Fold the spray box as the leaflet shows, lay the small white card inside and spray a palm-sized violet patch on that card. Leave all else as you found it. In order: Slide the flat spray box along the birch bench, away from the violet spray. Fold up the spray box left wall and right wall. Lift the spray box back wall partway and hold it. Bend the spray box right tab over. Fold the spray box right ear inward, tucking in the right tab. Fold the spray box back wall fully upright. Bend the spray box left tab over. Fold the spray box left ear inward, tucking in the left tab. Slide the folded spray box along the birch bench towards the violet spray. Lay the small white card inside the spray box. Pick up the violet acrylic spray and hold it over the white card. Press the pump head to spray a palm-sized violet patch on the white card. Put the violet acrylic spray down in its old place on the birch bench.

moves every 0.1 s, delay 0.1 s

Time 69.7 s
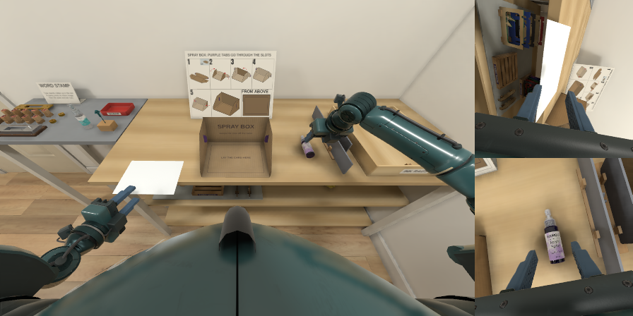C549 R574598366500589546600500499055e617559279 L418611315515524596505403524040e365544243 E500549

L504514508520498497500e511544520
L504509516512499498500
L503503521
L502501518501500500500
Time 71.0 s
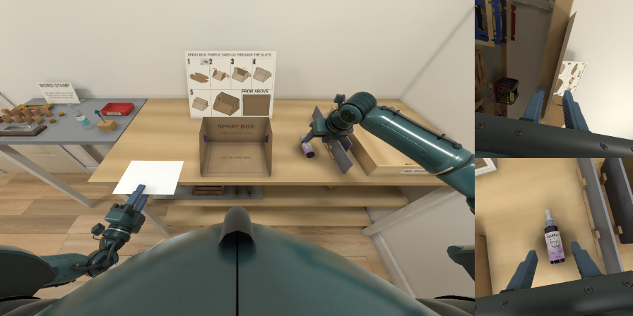C549 R574598366500589546600500499055e617559279 L420616324514500599500400500021e369558250 E500549

hold
hold
hold
hold
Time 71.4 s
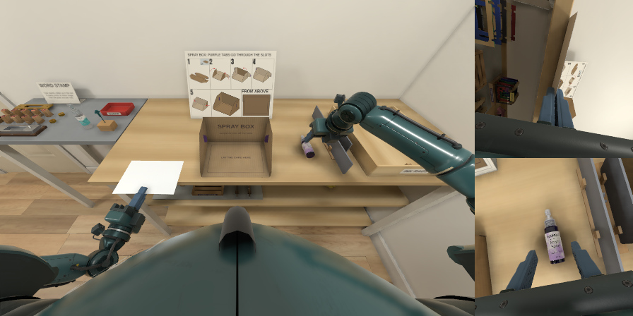C549 R574598366500589546600500499055e617559279 L420616324514500599500400500002e369558250 E500549

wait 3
L500495500501500500500
L500488500503500500500
L500477501506500500500
L501467502510500500500
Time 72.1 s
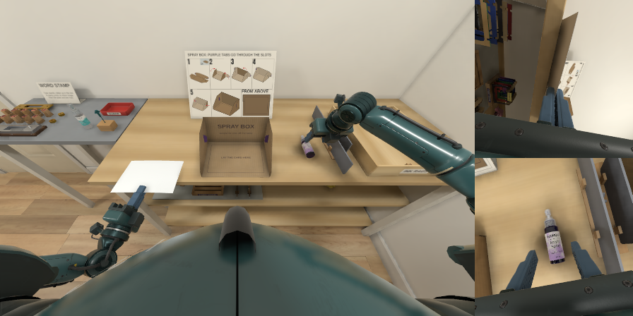C549 R574598366500589546600500499055e617559279 L420612324514496599500400496002e369556249 E500549

L502457504513499500500
L503452505514499500500
L510453504513500500500
L517458503510500500500
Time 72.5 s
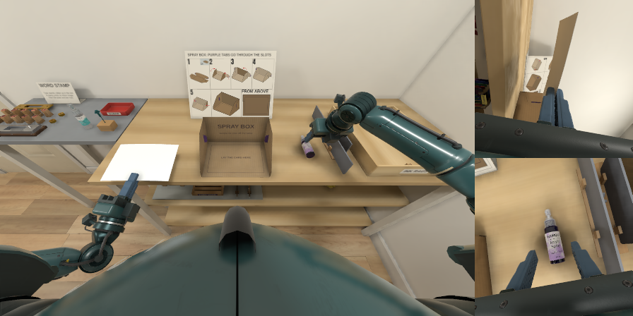C549 R574598366500589546600500499055e617559279 L422593326513478597500403478002e367552248 E500549

L528466502506500500500
L537475501503500500500
L545486500e511524519
L549494500
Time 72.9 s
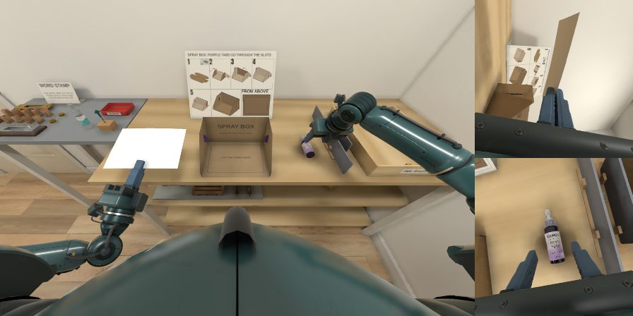C549 R574598366500589546600500499055e617559279 L437582326513473595500404472002e369557252 E500549

L552498501
L553500500500500500500
L552500500
L552500500e536538524
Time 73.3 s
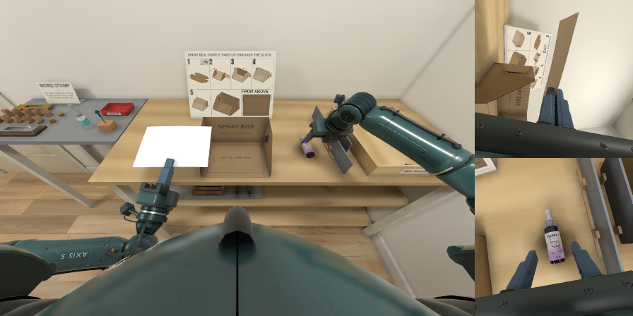C549 R574598366500589546600500499055e617559279 L458582326513473595500404472002e380574262 E500549

L553500500e540536524
L552500500e543534521
L551501500e545531517
L550502501499500500500e546526515
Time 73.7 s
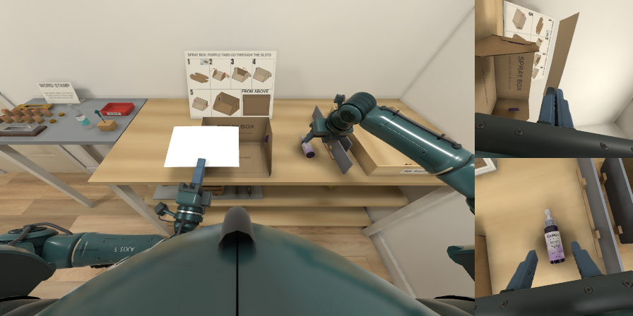C549 R574598366500589546600500499055e617559279 L480582326513473595500404472002e398589271 E500549

L545507502496500500500e543521511
L538513504493500500500e536517507
L527515504492501500500
L518512503493501500500
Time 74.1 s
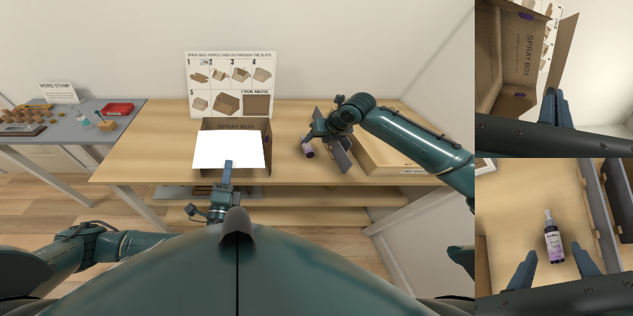C549 R574599366500589546600500499055e617559279 L496586327513480597500402480002e414596274 E500549

L510508502495500500500
hold
hold
hold
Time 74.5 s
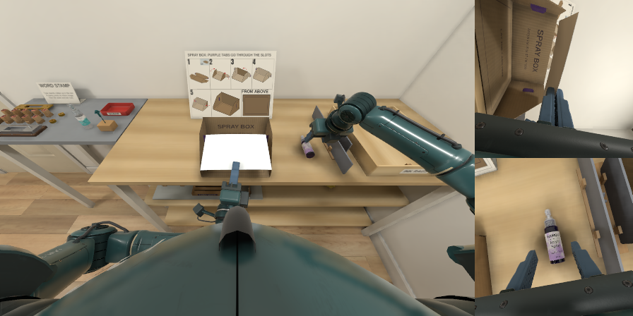C549 R574598366500589546600500499055e617559279 L499588328513485598500401485002e417597274 E500549

hold
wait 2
L499508501498500500500
L499517502496500500500
L500527503493500500500
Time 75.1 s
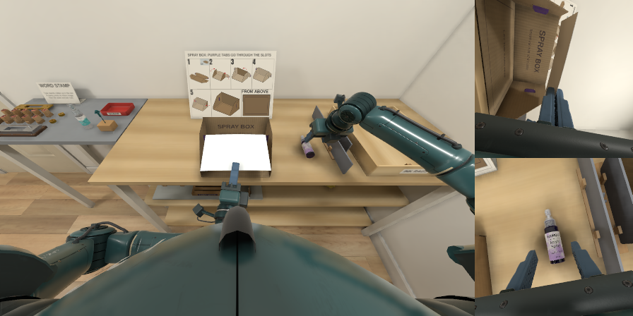C549 R574598366500589546600500499055e617559279 L499591328513487598500401487002e416598273 E500549

L500534505491500500500
L500536508490500500500e500501498
L499533511490500500500e500499501
L500523518491500500500e501498505
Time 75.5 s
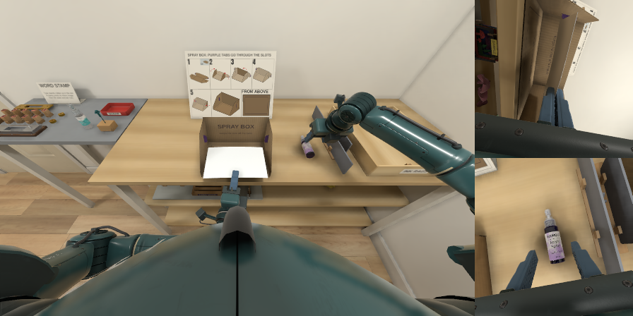C549 R574598366500589546600500499055e617559279 L499605331513500599500400500002e417599272 E500549

L500516525491500500500e501496509
L500509528491500500500
L499506527491500500500
L500504523491500500500
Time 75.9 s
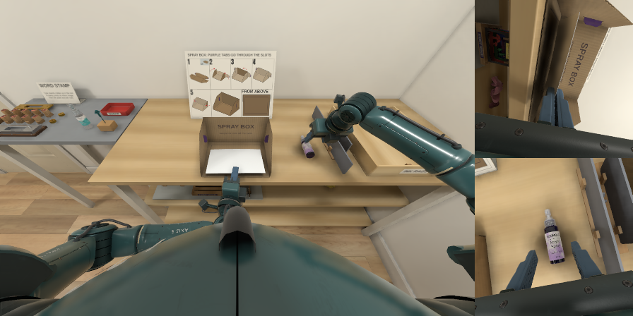C549 R574598366500589546600500499055e617559279 L499610342512513598500401513002e418597276 E500549

L500502520491500500500
L500502516492500500500
L500501512494501500500
hold
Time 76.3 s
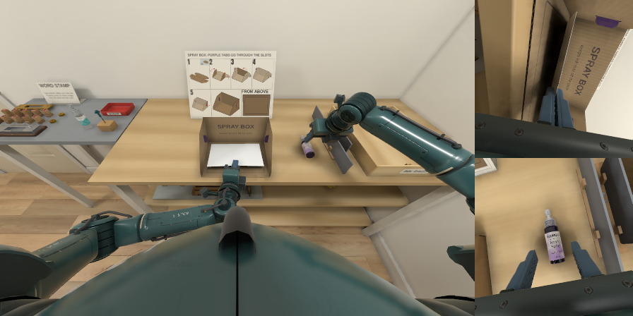C549 R574598366500589546600500499055e617559279 L499611349513523596500403524002e418595279 E500549

hold
L500500500
hold
L500500500500499500522
L500500500
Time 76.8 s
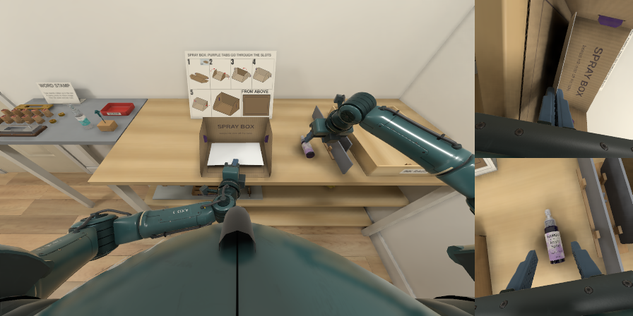C549 R574598366500589546600500499055e617559279 L499611349513524596500403524004e418595279 E500549

L500500500498500500500
L500500501494500500500
L500499501491500500500
L500499501488500500500
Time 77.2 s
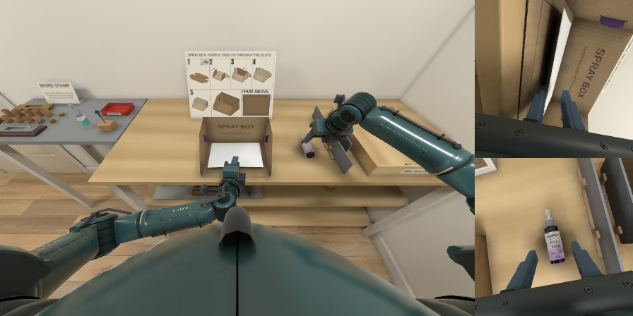C549 R574598366500589546600500499055e617559279 L499611350513531594500405531024e419594280 E500549

L499498502485500500500e500492511
L499500502480500500500
L500500501476500500500
L500502499474500499500
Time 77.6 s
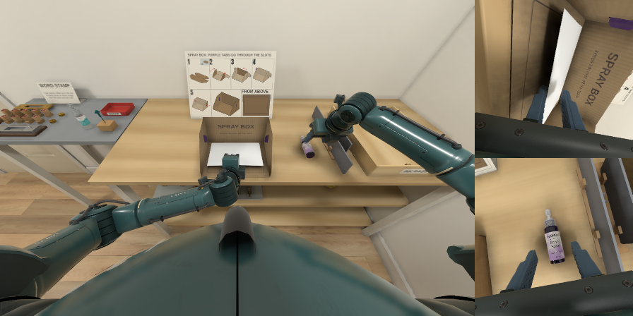C549 R574598366500589546600500499055e617559279 L499611350513555582501417556024e420591285 E500549

L500502498473499499500
L500502494476499500500
L501501489480500500500
L501501485488501500500
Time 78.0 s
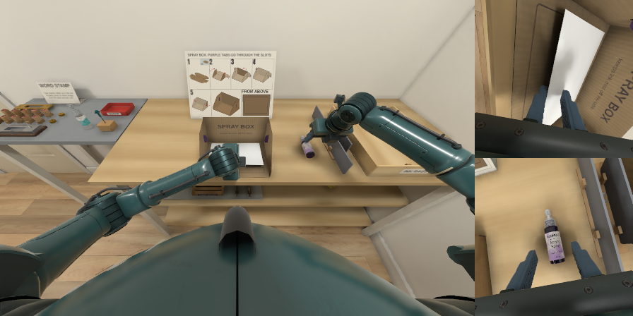C549 R574598366500589546600500499055e617559279 L499611348513580559500441580024e423588290 E500549

L500501484495500500500
L499501483
L500500483
R500501501 L500496483
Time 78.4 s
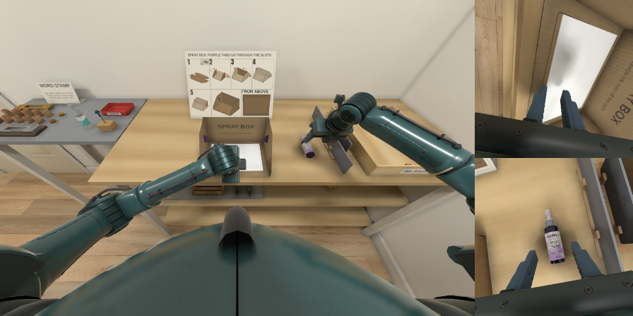C549 R574598366500589546600500499055e617559279 L499612341513582555500444583024e423589289 E500549

R500503502 L500490485
R500509505 L499481490500501500500
R500515508 L498474496501503501500
R500520510 L494468509503508502500
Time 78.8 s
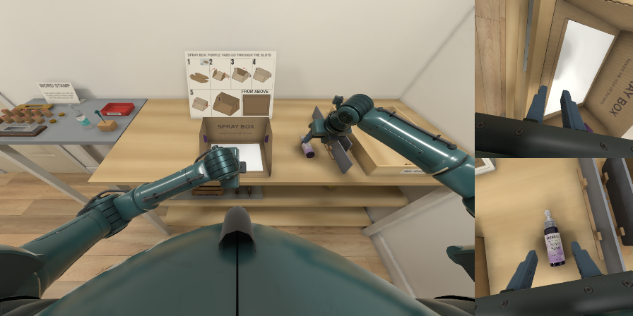C549 R574602368500589545600500499055e616560280 L498604336513582556502443582024e423588290 E500549

R500522511 L488466521504514503500
R500521511 L484465530505517504500
R500518510 L483464533505519505500
R500514508 L483464534506520505500
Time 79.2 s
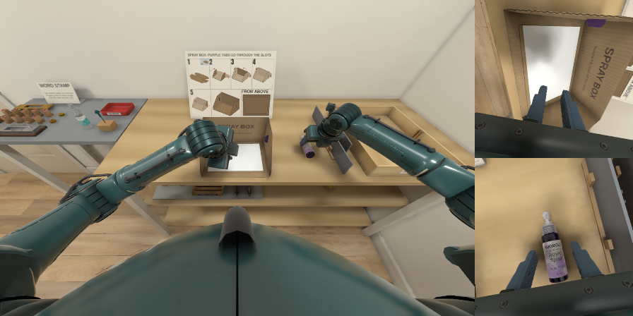C549 R574610372500589545600500499055e612564282 L493590347522579557524439576024e415578296 E500549

R501512505 L483465533506519504500
R500507503 L486472527505515503500
R500503501 L490479519503511503500
R500501501 L495489510502506502500
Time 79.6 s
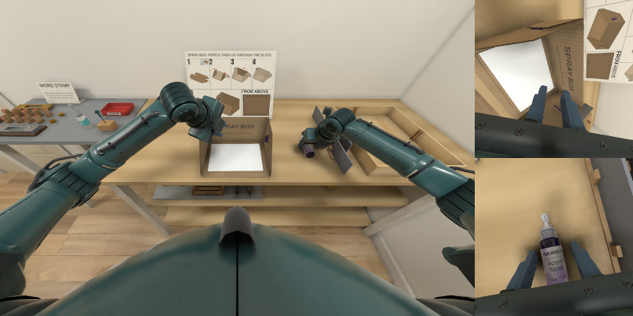C549 R574614374500589546600500499055e611565283 L487578358531577556543436564024e408568299 E500549

hold
hold
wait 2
L500500500
R500500500500500500460 L500500500500500500476
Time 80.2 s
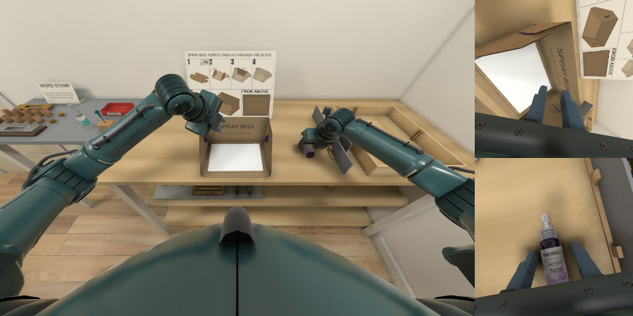C549 R574614374500589546600500499055e611565283 L486577359531576556545436562024e408568299 E500549

R500500500500500500460
R500500500500500500460
R500500500500500500460
R500500500500500500467
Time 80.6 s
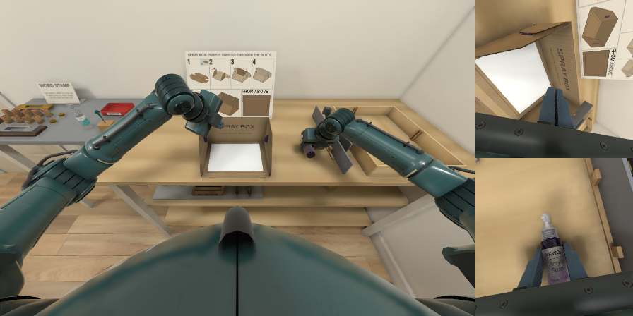C549 R574614374500589546600500499029e611565283 L486577359531576556545436562000e408568299 E500549

hold
hold
hold
R500497500
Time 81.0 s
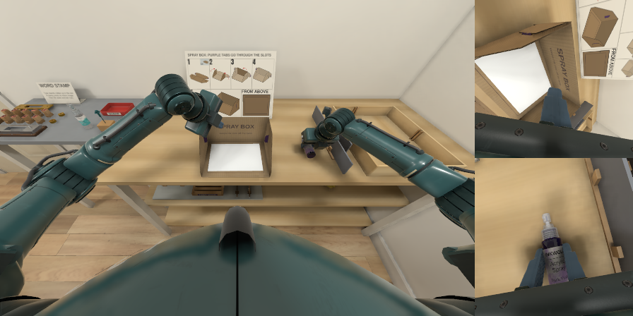C549 R574614374500589546600500499029e611565283 L486577359531576556545436562000e408568299 E500549

R500491500
R500482500501500499500
R499474500502499497500
R496466499505497492500
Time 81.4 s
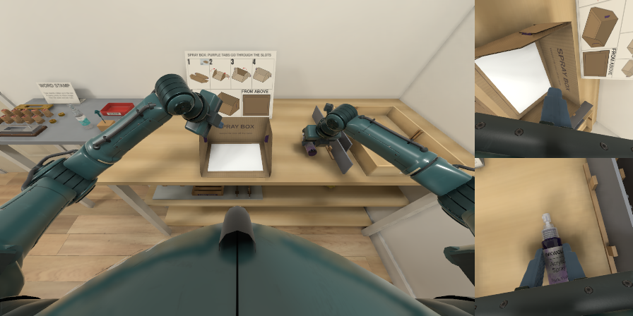C549 R574607374502588547600498500029e612563283 L486577359531576556545436562000e408568299 E500549

R492460498509495486500
R490456498512494480500
R488455498514493478500
R486457498515492477500e497487510
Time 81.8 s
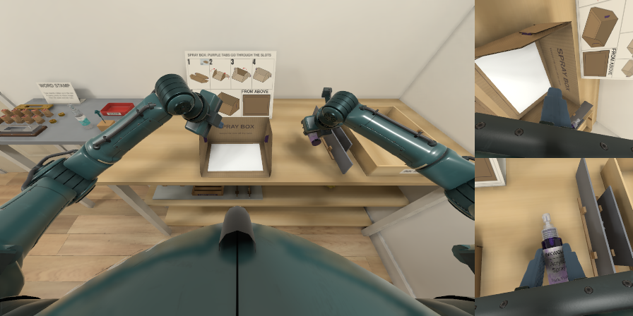C549 R570590373519577561596472506029e612559286 L486577359531576556545436562000e408568299 E500549

R484461497515491476500
R481468496516491475500
R478477495516491475500
R476482494516492475500
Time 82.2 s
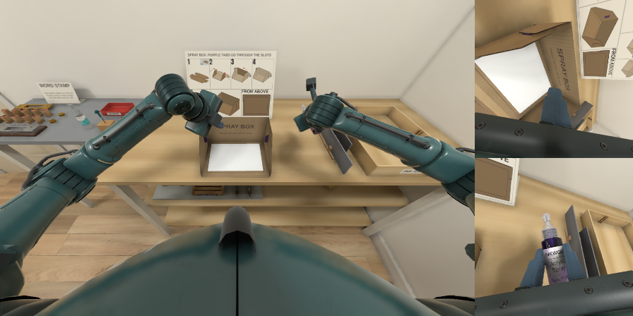C549 R563576371533552579579439507029e609556290 L486577359531576556545436562000e408568299 E500549

R475483494517492475500
R474483494517491475500
R474482493517491475500
R473483492516491475500e488497511
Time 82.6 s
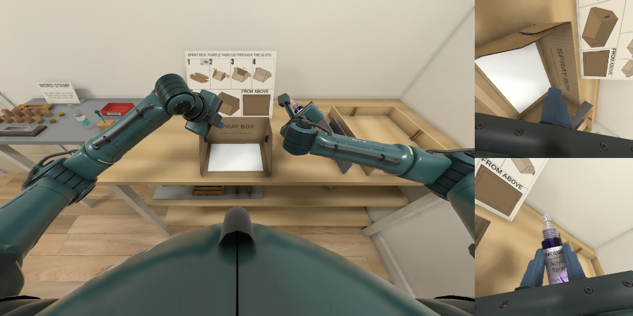C549 R552569368535518592551414497029e604557294 L486577359531576556545436562000e408568299 E500549

R471484491516491475500
R469488491516491475500
R466494490516492476500
R464498489516492476500
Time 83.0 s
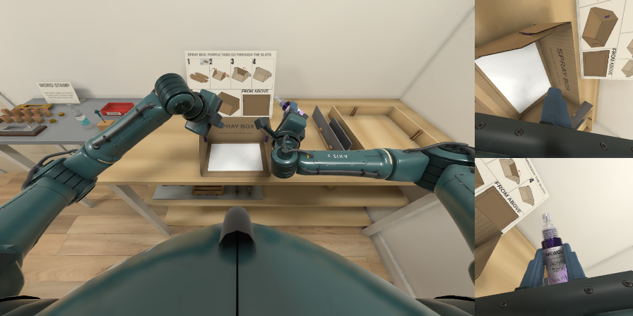C549 R538563364524485596519404480029e598557299 L486577359531576556545436562000e408568299 E500549

R462501487515492477500e481501511
R463504487514492478500e480500511 L501500501
R466509488512493482500e480503509 L504499504500498500500
R470515490510494485500 L508498507500496500500
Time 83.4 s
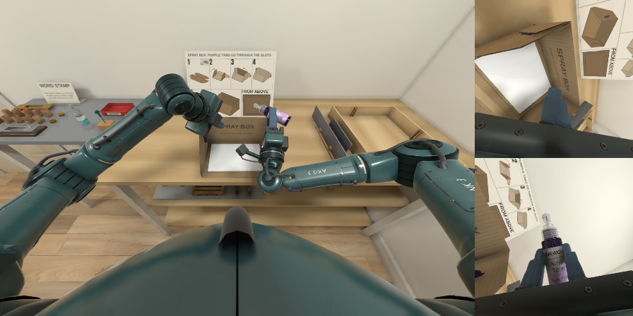C549 R523566359505461592492408461029e590558303 L487577360531576557544436563000e409568299 E500549

R474520491507496489500e484518500 L512496510500494500500
R478521492505497492500e487523496 L512495510500494500500
R484517494504498494500 L510496508500495500500
R490510496502498496500 L507498505500497500500
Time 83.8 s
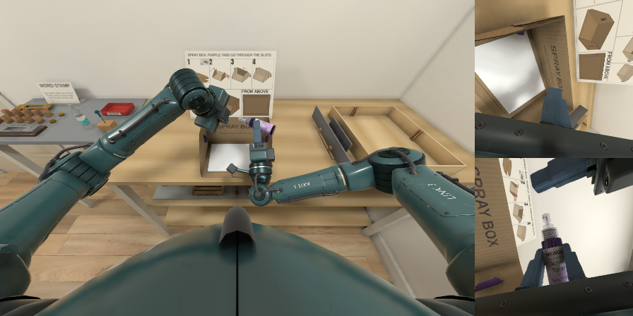C549 R514573356495453588482414453029e583566303 L492575364526577559539436566000e416566303 E500549

hold
hold
hold
hold
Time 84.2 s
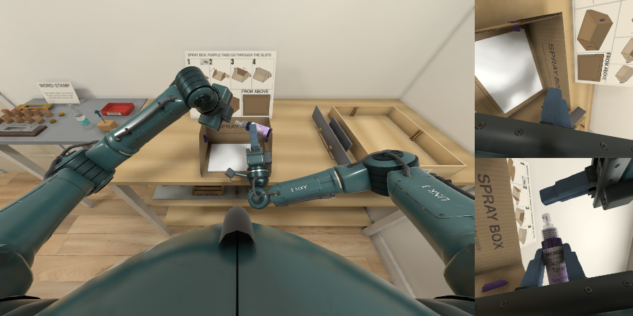C549 R513574355494453588481414453029e583566303 L493575364526576559538436566000e417566304 E500549

hold
L504499499
L508498498
L510497497
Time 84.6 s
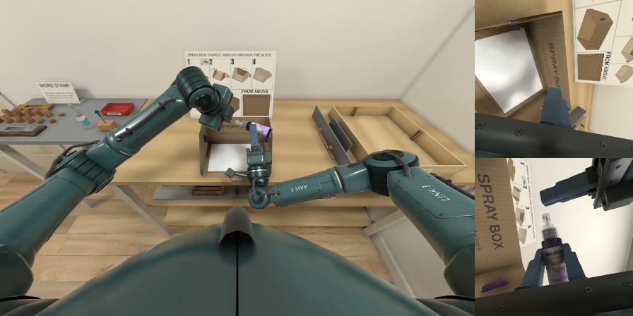C549 R513574355494453588481414453029e583566303 L494575364526577559538436566000e418566304 E500549

L510498497
L512499495
L515500493
L516501492
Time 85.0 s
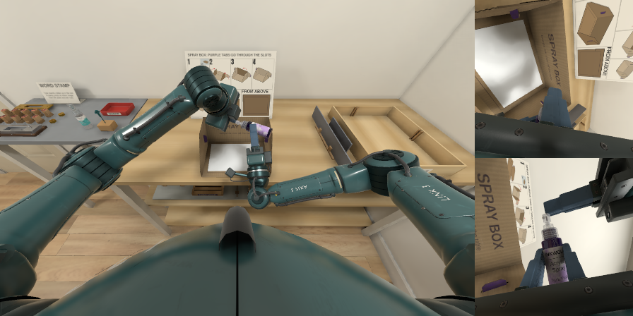C549 R513574355494453588481414452029e583566303 L498574362525576560538436567000e422566306 E500549

L517501491
R496499501500499499500
L509501494
L502500498
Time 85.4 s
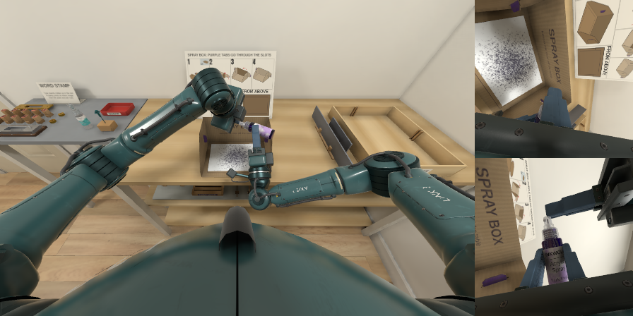C549 R515575355496452588480414453029e583567302 L500574361523576561538436567000e424566306 E500549

L495500501
L491499504499502498500
L492500503
L501500499
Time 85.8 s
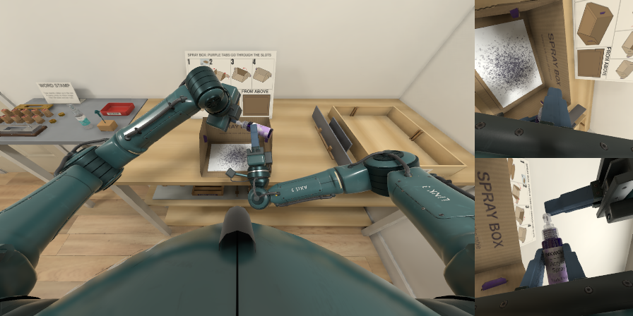C549 R513574355494453588481414452029e583566303 L497574363525576559538436566000e421566305 E500549

L511501494
L517501492
R498500501 L517501491
hold
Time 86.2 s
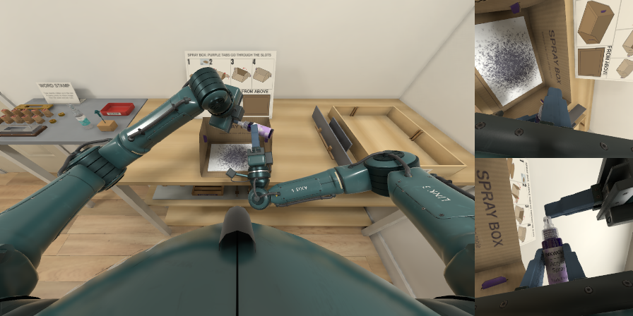C549 R514575355496452588481414452029e583566302 L500574362523576560537436567000e423566306 E500549

L509500494
L502500497
L495499501
L491499503
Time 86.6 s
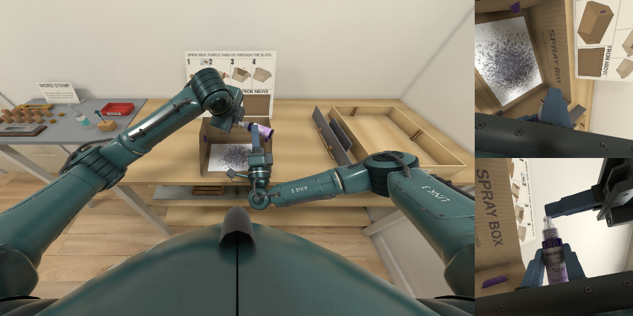C549 R514575355495452588481414452029e583566303 L499574362524576560538436567000e422566306 E500549

L493499503
L502500499
L511501495
L517501492
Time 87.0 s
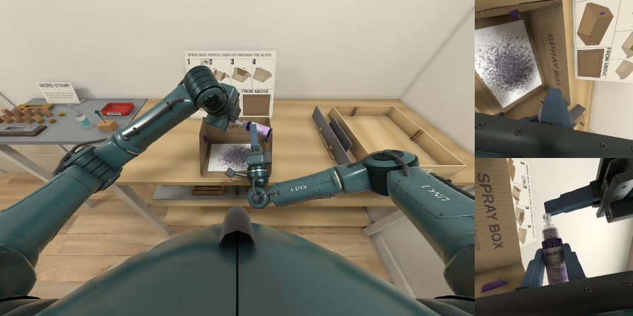C549 R513575355494453588480414452029e583566303 L498574362525576560538436567000e422566306 E500549

L517501491
L513501492
L509501493
L502500497
